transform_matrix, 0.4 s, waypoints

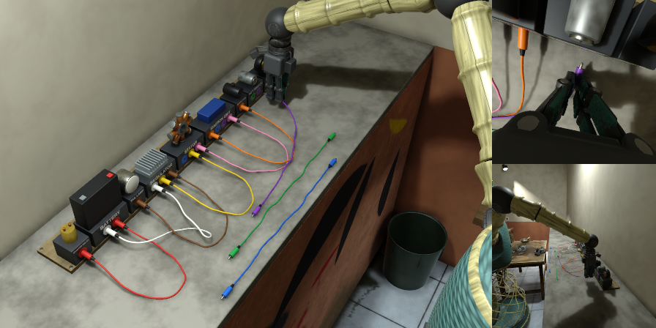R 737 -666 1072, 2 -1 -100, -18 -98 0, 10. Base. Camera 285 649 2053, 28 -68 -67, -92 -39 0
matrix: 0.984 -0.177 0.015 0.737 -0.177 -0.984 -0.006 -0.666 0.016 0.004 -1.000 1.072; gripper: 0.010
base: 0.000 0.000 0.000

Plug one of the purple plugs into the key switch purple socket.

matrix: 0.984 -0.178 0.015 0.752 -0.178 -0.984 -0.006 -0.669 0.016 0.003 -1.000 1.071; gripper: 0.000
base: 0.000 0.000 0.001
